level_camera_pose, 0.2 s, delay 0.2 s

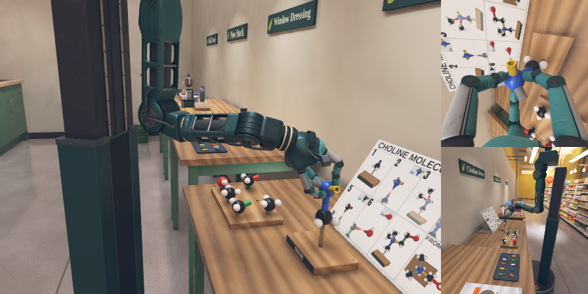R 265 291 742, 59 78 19, -80 55 25, 32, tips 0 -24 151, 21 12 151, -21 12 152. Base. Camera 489, 1 26 97, 100 -2 0
R566573436559578519420555525032t500500500i500500500m500500500 B500500500

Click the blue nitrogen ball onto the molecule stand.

R567576436559579519420554524017t500519491i473486484m528486483
